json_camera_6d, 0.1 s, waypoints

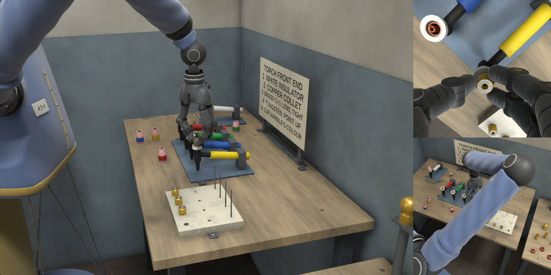R -33 -2 1276, 2 93 37, 84 18 -51, 12, tips 0 -18 177, 15 16 178, -15 17 178. Base. Camera 611, -2 -93 -37
{"arm": {"position": [-0.033, -0.002, 1.276], "rotation": [0.539, -0.321, 0.779, 0.842, 0.185, -0.506], "gripper": 0.012, "thumb": [0.000, -0.018, 0.177], "index": [0.015, 0.016, 0.178], "middle": [-0.015, 0.017, 0.178]}, "base": [0.000, 0.000, 0.000]}

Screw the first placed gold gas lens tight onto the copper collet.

{"arm": {"position": [-0.034, -0.002, 1.275], "rotation": [0.210, -0.365, 0.907, 0.978, 0.060, -0.202], "gripper": 0.007, "thumb": [0.000, -0.017, 0.176], "index": [0.015, 0.012, 0.178], "middle": [-0.015, 0.015, 0.178]}, "base": [0.000, 0.000, 0.000]}
